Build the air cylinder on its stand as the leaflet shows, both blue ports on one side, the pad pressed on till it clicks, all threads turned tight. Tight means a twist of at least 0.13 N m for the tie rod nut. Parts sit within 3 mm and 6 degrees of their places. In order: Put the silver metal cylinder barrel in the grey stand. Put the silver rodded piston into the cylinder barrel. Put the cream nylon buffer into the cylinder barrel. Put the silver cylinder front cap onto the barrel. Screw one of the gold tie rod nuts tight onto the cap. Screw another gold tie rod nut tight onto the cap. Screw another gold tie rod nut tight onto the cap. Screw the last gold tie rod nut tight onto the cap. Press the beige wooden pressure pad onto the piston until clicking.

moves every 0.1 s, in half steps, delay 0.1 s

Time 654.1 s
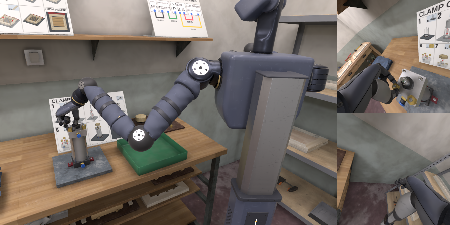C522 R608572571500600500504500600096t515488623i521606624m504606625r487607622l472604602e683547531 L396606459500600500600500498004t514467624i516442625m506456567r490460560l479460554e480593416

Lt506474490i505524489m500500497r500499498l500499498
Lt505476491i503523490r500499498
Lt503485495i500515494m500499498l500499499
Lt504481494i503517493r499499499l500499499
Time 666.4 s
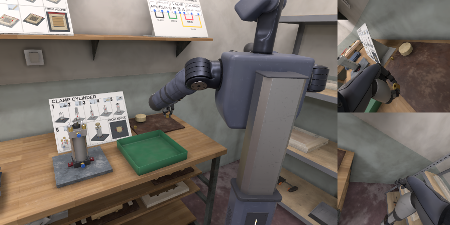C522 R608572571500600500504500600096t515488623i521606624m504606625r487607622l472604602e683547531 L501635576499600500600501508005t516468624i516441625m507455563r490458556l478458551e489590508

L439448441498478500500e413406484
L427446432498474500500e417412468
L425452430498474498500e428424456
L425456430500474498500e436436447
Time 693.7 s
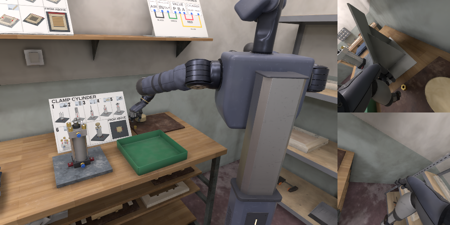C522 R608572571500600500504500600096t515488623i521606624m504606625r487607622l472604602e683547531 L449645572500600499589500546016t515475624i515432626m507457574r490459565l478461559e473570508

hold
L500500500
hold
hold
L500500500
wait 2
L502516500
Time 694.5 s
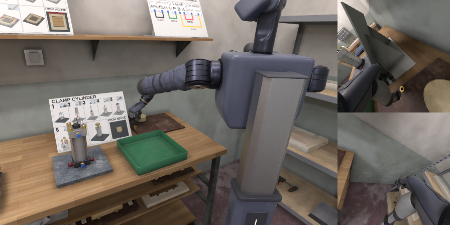C522 R608572571500600500504500600096t515488623i521606624m504606625r487607622l472604602e683547531 L448646573500600500589500546016t515475624i515432626m507457574r490459565l478461559e474570509

L502534502500502500500
L502542502e519512513
L500538500
L500528500
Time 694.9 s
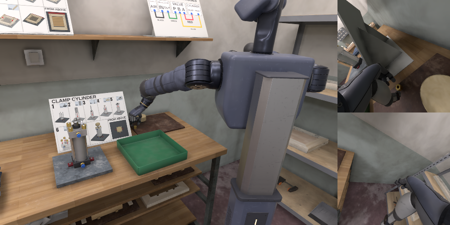C522 R608572571500600500504500600096t515488623i521606624m504606625r487607622l472604602e683547531 L449653573500600499589500545016t515475624i515432626m507457574r490459565l478461559e477573510

L500518500
L500508500
hold
hold
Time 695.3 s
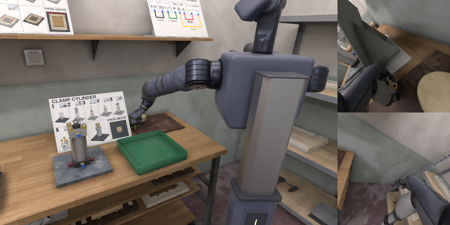C522 R608572571500600500504500600096t515488623i521606624m504606625r487607622l472604602e683547531 L449657573500600500589500545016t515475624i515432626m507457574r490459565l478461559e480575512

Lt500497500i501505500
Lt500496500i501506500
Lt500496500i501506500
Lt500496500i500506500
Lt500497500i500506500
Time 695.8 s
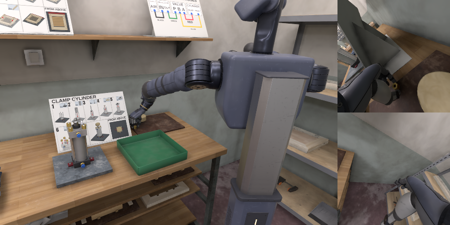C522 R608572571500600500504500600096t515488623i521606624m504606625r487607622l472604602e683547531 L449656573500600500589500545009t515471624i516438626m507457574r490459565l478461559e480575512

Lt499497500i500506500
Lt500499500i501504499
Lt500493498i501507497m500500499r500500499l501499499
Lt502488496i502511495m500500497r500500497l501499497
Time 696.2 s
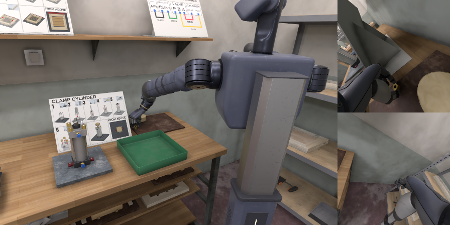C522 R608572571500600500504500600096t515488623i521606624m504606625r487607622l472604602e683547531 L449656573500600500589500545006t515470625i516441626m507457574r490459565l478461559e480575512

Lt502486496i502512496
Lm500500497r500500497l501500497
Lm500500497r500500497
Li502513495m500500497l500500498
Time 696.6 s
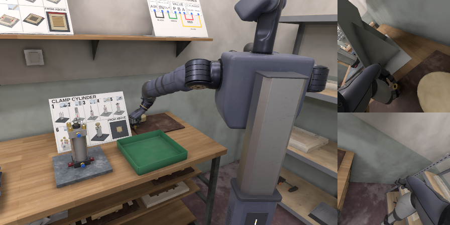C522 R608572571500600500504500600096t515488623i521606624m504606625r487607622l472604602e683547531 L449657573500600500589500545005t515468624i516442626m507456570r490459562l479461556e480575512

Lm500500497r500500497l500500498
hold
Li502512496m500500497r500499497l500499498
hold
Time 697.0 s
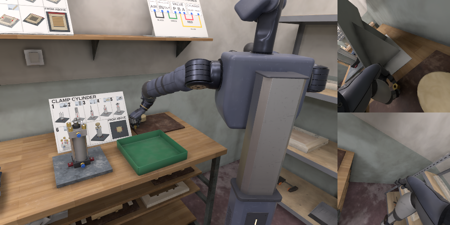C522 R608572571500600500504500600096t515488623i521606624m504606625r487607622l472604602e683547531 L449657573500600500589500545005t515469624i516442625m507456567r490459559l479460553e480575512

L500496500m500500497l500499498
L500482498500502500500m500499498r499499499l500499499
L504462496
L515440487500506500500
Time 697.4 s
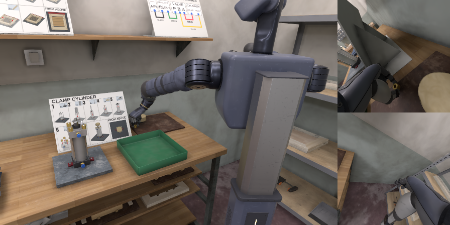C522 R608572571500600500504500600096t515488623i521606624m504606625r487607622l472604602e683547531 L449654573500600500590500544005t515469624i517442626m507456564r490458557l478459551e479574511

L525426471500512500500
L535432448500514500500
L538444428500516498500
L514450415498516498500
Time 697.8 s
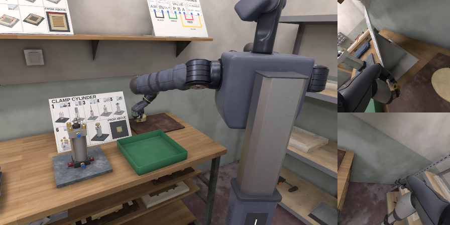C522 R608572571500600500504500600096t515488623i521606624m504606625r487607622l472604602e683547531 L455640565499600500593501536005t515469624i517442626m507455563r490458557l478459551e466567501

L482452409498516498500
L462454408500518498500
L452454412500518498500
L448454413498516500500
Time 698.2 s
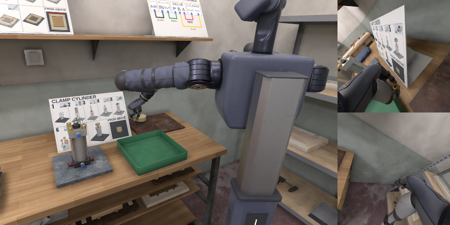C522 R608572571500600500504500600096t515488623i521606624m504606625r487607622l472604602e683547531 L451629545500600500597500523005t515469624i517442626m507455563r490458557l478459551e454557481

L446454417498516500500
L444454419500516500500
L442456419500516500500
L442456419498516500500
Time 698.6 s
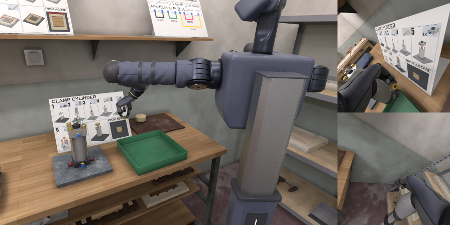C522 R608572571500600500504500600096t515488623i521606624m504606625r487607622l472604602e683547531 L438619527500600500599500511005t515469624i517442626m507455563r490458557l478459551e448544459

L440456421498516498500e513446399
L440456421500518498500e523446401
L440458421500518500500e528448409
L440458421500516502500
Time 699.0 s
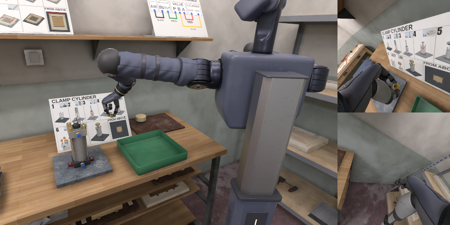C522 R608572571500600500504500600096t515488623i521606624m504606625r487607622l472604602e683547531 L425610509501600499600499498005t515469624i517442626m507455563r490458557l478459551e451531437

L440458421500516500500
L438462421500516500500t503487496m500500499r500499499
L440466423500516500500
L445472429500514500500
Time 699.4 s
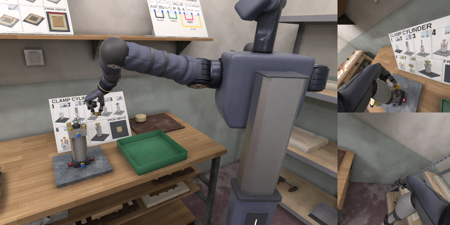C522 R608572571500600500504500600096t515488623i521606624m504606625r487607622l472604602e683546531 L412601492500600500599500485005t516468624i517442626m507455563r490457556l478459551e459521420

L453478438500512500500
L462490450500508500500
L470502462500506502500
L483510479
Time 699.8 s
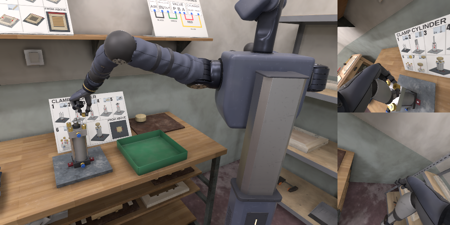C522 R608572571500600500504500600096t515488623i521606624m504606625r487607622l472604602e683546531 L402597479500600500597500477005t517468624i517441626m507455563r490457556l478459551e466516412

L494512492
L498508498500500500500
hold
hold
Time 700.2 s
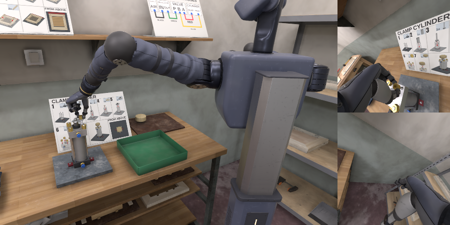C522 R608572571500600500504500600096t515488623i521606624m504606625r487607622l472604602e683546531 L400600477500600500597500476005t517468624i517441626m507455563r490457556l478459551e466516411

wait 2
L500508502
L500516502
L500518502
L500518500
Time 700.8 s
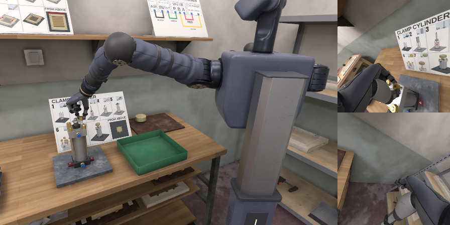C522 R608572571500600500504500600096t515488623i521606624m504606625r487607622l472604602e683546531 L400601477500600500597500476005t517468624i517441626m507455563r490457556l478459551e465517412

L500516498t500488496
L500512500
L500508500
hold
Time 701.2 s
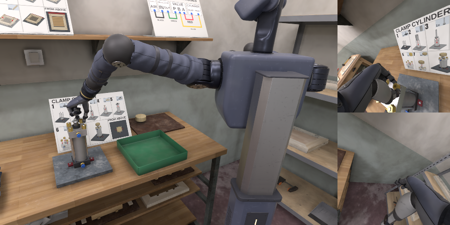C522 R608572571500600500504500600096t515488623i521606624m504606625r487607622l472604602e683546531 L400605477500600500597500476005t516468624i517441626m507455563r490457556l478459551e464518413

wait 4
Lt501494498i501506498
L502498500t500501500i500501500
L510498498t500501500i500499500
L520498499t500503500i500498500
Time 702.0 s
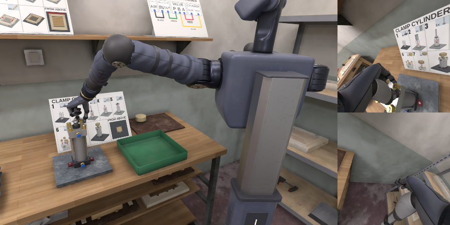C522 R608572571500600500504500600096t515488623i521606624m504606625r487607622l472604602e683546531 L401605478500600500597500476007t516469624i516440626m507455563r490457556l478459551e464518413

L528498509t500504500i500498499
L531498518t500505500i500497498m500501503r500501502l500501502
L536500508t500502501i500501498m500501506r500500504l500501504e506504490
L535500488t499501500i499503498m499500507r500501503l500501503e515500479
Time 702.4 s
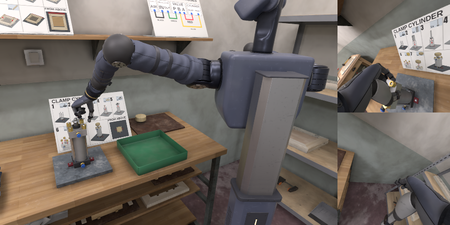C522 R608572571500600500504500600096t515488623i521606624m504606625r487607622l472604602e683546531 L406605480500600500597500476016t516474624i516430626m507456564r490458557l478459552e465518412

L518498467t499500500i499503499m499500506r500502506l501501505
L496500460m500500505l501501504
L475500469m500501503r500501505l501501504
L463502488i498497501m500500502r500500502
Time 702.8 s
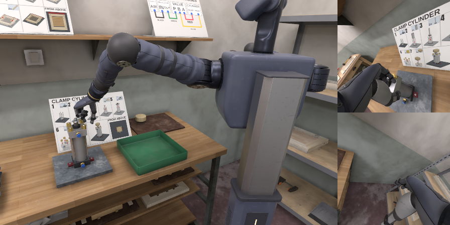C522 R608572571500600500504500600096t515488623i521606624m504606625r487607622l472604602e683546531 L409604474499600500597500476012t515474624i516437624m506457572r490460564l479461558e468517408

L465504514i498496501m500500502r500500502
L478504535i499495501
L504500540
L527498531
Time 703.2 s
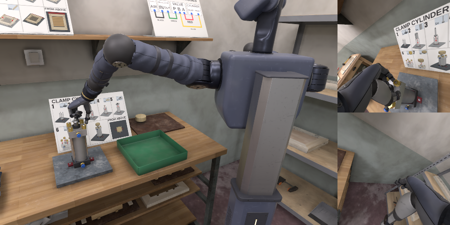C522 R607572571500600500504500600096t515488623i521606624m504606625r487607622l472604602e683547531 L402605477500600500597500476015t515474624i514431625m506457574r490460566l479461559e466518411

L536498506500500500500i500501500
L535498484i500503500
L516498467i500503500
L496500458i500504500
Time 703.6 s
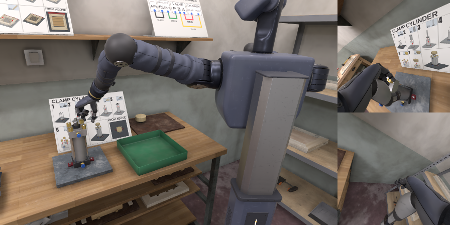C522 R608572571500600500504500600096t515488623i521606624m504606625r487607622l472604602e683547531 L410605479500600500597500475015t515474624i515431626m506457574r490460566l479461559e466517410

L474500467
L461502484i499497501
L465504512i499496501
L478502535i499495501
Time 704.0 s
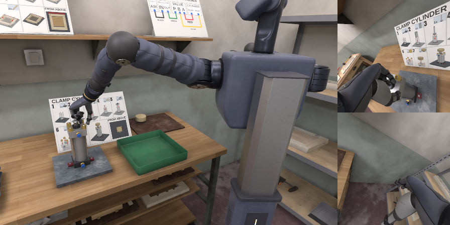C522 R608571570500600500504500600096t515488623i521606624m504606625r487607622l472604602e683547531 L404605473500600500597500476013t515474624i515435625m506457574r490460566l479461559e468516409

L504500540i499497500
L527498531
L536498506i500501499e507504488
L535498484i501504499
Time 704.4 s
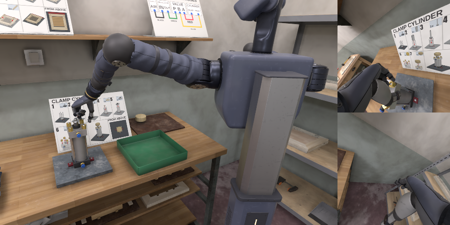C522 R608572571500600500504500600096t515488623i521606624m504606625r487607622l472604602e683547531 L406605480500600499597500476016t515474624i514429626m506457574r490460566l479461559e465517412

L516498467i500503499
L494500460i500503499
L473500469i499501500
L461502484i499497501
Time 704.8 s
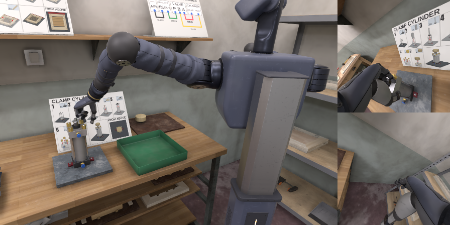C522 R608572571500600500504500600096t515488623i521606624m504606625r487607622l472604602e683547531 L409605474500600500597500476012t515474624i516437624m506457574r490460566l479461559e468516408

L465504512i499495502
L478504533i499492502
L502502540
L524500535i500498500
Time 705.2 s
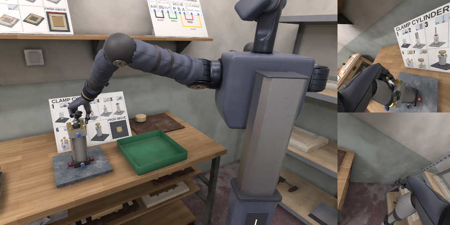C522 R607571570500600500504500600096t515488623i521606624m504606625r487607622l472604602e683547531 L403605476500600500597500477015t515474624i514430626m506457574r490460566l479461559e466517411

L537498512
L535496486i500503499
L516498467i500503499
L494502460i500503499
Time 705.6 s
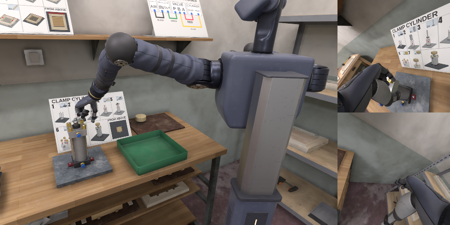C522 R608572571500600500504500600096t515488623i521606624m504606625r487607622l472604602e683547531 L410605479500600500597500476016t515474624i515430626m506457574r490460566l479461559e466517411

L474502467i499501500
R496500500 L461502484
L463502512i499495502
R498502502 L478502535i499494502
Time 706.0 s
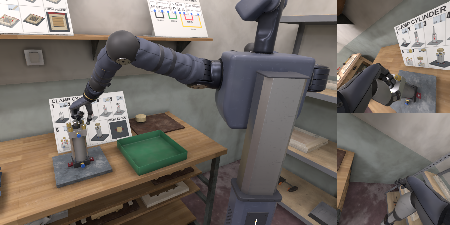C522 R608571570500600500504500600096t515488623i521606624m504606625r487607622l472604602e683547531 L405605473500600500597500476013t515474624i515436625m506457574r490460566l479461559e468516409

L502502540i499496501
L525500531
L536498510i500502499e507506486
L535496486i501504499e515500479
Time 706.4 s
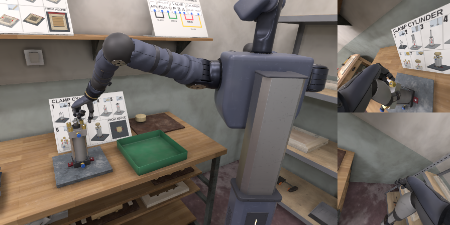C522 R608572571500600500504500600096t515488623i521606624m504606625r487607622l472604602e683547531 L406605480500600499597500476017t515474624i514427627m506457574r490460566l479461559e465517413

L518498465i501506499
L494500458i500504499
R498498498 L473502469
L461502486
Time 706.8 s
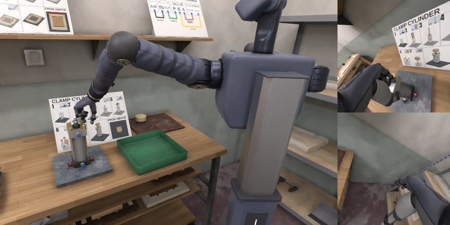C522 R608572571500600500504500600096t515488623i521606624m504606625r487607622l472604602e683547531 L409605474500600500597500476013t515474624i516436625m506457574r490460566l479461559e468516408

L467502514i499497501
L476502533i499495501
L485506529i499497501
L489506515
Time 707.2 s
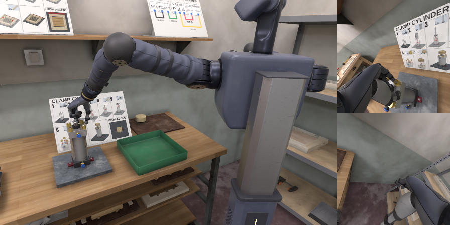C522 R607572571500600500504500600096t515488623i521606624m504606625r487607622l472604602e683547531 L402605476500600500597500476015t515474624i515432625m506457574r490460566l479461559e466517412

L494502504i500501500
L498500498
hold
hold
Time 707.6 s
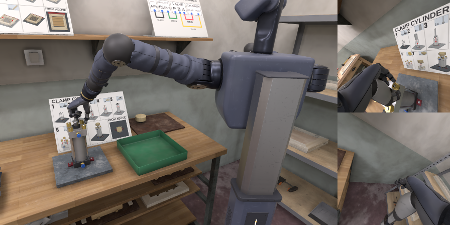C522 R608572571500600500504500600096t515488623i521606624m504606625r487607622l472604602e683547531 L401606478500600500597500476014t515474624i515433626m506457574r490460566l479461559e464518414

L508496498
L518492499
L524492509
L527496517
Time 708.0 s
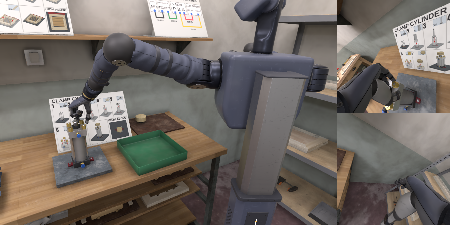C522 R608572571500600500504500600096t515488623i521606624m504606625r487607622l472604602e683547531 L403605478500600499597500476015t515474624i514430626m506457574r490460566l479461559e465517412

L532500508i501504499
L533500488i501507499
L520500467i501507499
L500498458i500506499
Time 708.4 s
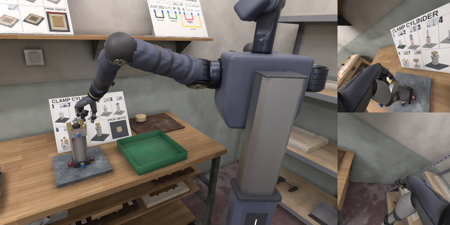C522 R608572571500600500504500600096t515488623i521606624m504606625r487607622l472604602e683547531 L409605479500600500597500476015t515474624i516432626m506457574r490460566l479461559e466516411

L476498467
L463502488i499499500
L467504516i499497500
L480502533i499496501
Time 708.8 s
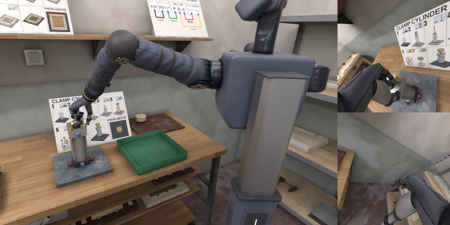C522 R608571570500600500504500600096t515488623i521606624m504606625r487607622l472604602e683547531 L404605473500600500597500476013t515474624i515436625m506457574r490460566l479461559e468515410

L506498538i500496501
L529498531
L538498508
L535498484i500504499e515500477
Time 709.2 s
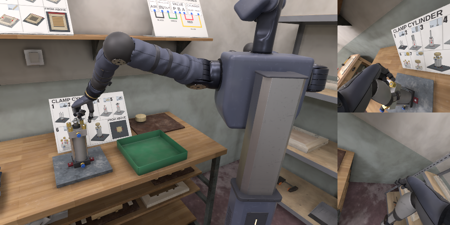C522 R608572571500600500504500600096t515488623i521606624m504606625r487607622l472604602e683547531 L406605480500600500597500476016t515474624i515430626m506457574r490460566l479461559e465516413

L516498467
L496500460
L473502469i499500500
L463502486i499497501
